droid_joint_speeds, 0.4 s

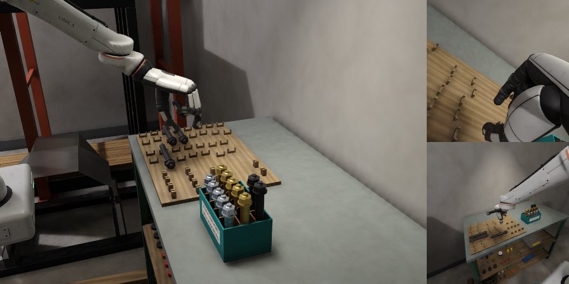R joints -14 3 124 -73 29 73, 629 62 138, 14 -11 -98, 96 -22 16, 22, tips 21 36 177, 21 97 178, 9 61 105, -14 58 94, -30 55 84. Torso joints 531. Base. Camera 284 -982 553, 35 85 -40, 92 -39 -3

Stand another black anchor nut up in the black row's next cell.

[-0.44, 0.22, 0.02, -0.75, 0.00, 0.98, 0.84, 0.000, 0.000, 0.000, 0.000, 0.000, 0.000, 0.000, 0.000, 0.000, 0.000, 0.000, 0.000, 0.000, 0.000, 0.000, 0.000, 0.000, 0.000, 0.000]
